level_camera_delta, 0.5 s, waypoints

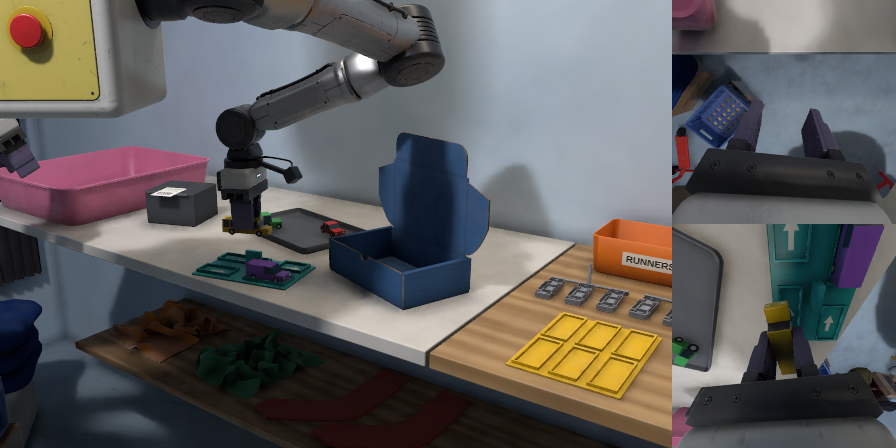R -166 351 1210, 1 100 -1, -26 0 -97, 23. L -575 248 1231, 31 91 28, 67 0 -75, 50. Base. Camera 431, 0 28 96, 100 1 0

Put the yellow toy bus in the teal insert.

R495527493500519500490 L500500500 B500500500
